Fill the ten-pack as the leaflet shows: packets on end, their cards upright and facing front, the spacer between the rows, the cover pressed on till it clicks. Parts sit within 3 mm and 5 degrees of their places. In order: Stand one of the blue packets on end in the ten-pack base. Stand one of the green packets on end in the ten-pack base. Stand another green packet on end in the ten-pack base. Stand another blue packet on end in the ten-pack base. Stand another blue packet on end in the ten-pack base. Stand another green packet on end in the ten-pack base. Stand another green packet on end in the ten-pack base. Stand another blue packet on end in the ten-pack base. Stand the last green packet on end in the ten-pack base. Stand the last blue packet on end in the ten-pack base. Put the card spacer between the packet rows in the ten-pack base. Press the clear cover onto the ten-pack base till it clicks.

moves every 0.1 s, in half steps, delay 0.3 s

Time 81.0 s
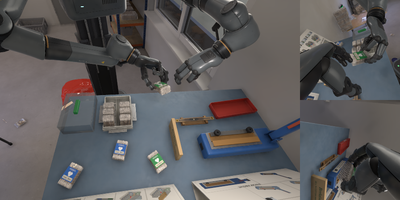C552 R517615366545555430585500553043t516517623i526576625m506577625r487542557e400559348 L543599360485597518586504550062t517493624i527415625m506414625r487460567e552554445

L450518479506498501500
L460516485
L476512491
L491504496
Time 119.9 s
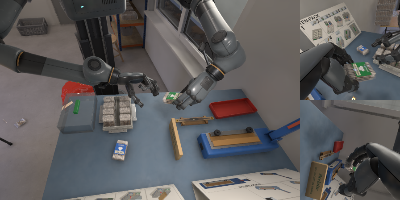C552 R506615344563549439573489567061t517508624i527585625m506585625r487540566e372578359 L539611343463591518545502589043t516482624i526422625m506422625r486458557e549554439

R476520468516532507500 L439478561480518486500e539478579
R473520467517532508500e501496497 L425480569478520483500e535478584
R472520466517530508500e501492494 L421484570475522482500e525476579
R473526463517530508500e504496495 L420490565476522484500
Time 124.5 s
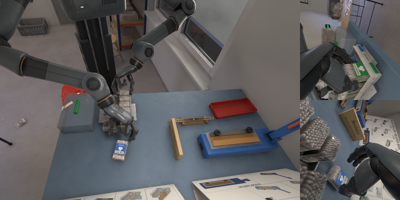C552 R483639316493585447599499486061t517508624i527585625m506585625r487540566e376579359 L480642372509576436599500514043t516482624i526422625m506422624r486458557e552578470

Lt500501500i500497500m500498500
Lt500502500i500497500m500497500
Lt500503500
Lt500503500i500501500m500499500r500501503
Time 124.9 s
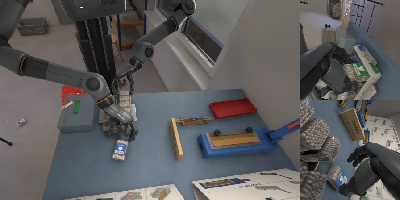C552 R483639316493585447599499486061t517508624i527585625m506585625r487540566e376579359 L480642372509576436599500514047t516484624i527420625m506420625r486458557e552578470

L499496503t501502500i500501500m500501500r500502506
L499492503r500502506
L499484506r500501506
L498472508r500500504
L504462510503500501500r500500503
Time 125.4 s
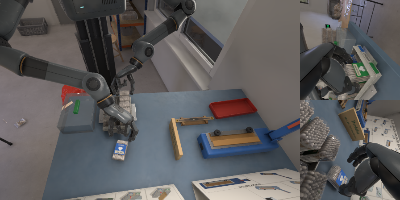C552 R483639316493585447599499486061t517508624i527585625m506585625r487540566e376579359 L480641372509576436599500514052t517487624i527419625m506418625r487459561e552577471

L509452506506498501500
L522452501512496504500t500505500i500495500m500495500
L539454490519494507500
L553460484527492509500
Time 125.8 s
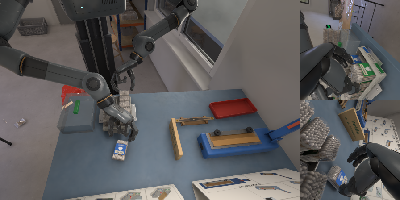C552 R483639316493585447599499486061t517508624i527585625m506585625r487540566e376579359 L480634374509577437599500514052t517487624i527419625m506419625r487460566e554574471

L562466478530490510500
L567468475532488511500
L570466473533486512500e500440477
L570464473533488512500e499476487
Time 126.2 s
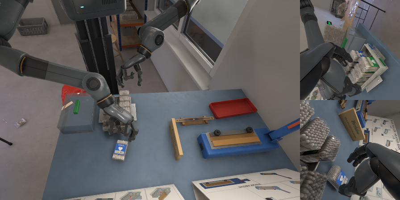C552 R483639316493585447599499486061t517508624i527585625m506585625r487540566e376579359 L490625372508586450598503520061t517492624i527414625m506414625r487460566e559556467

L571468478536488513500
L571468475536488513500
L570468473533488512500
L570468473533488512500
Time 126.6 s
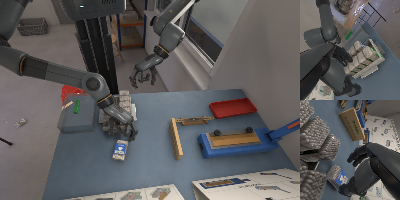C552 R483639316493585447599499486061t517508624i527585625m506585625r487540566e376579359 L505618367503596473595506531061t517492624i527414625m506414625r487460566e559542462

L570468473535488511500
L573470474535488511500
L573470474533488512500e475500440
L571472475533488512500e468496433
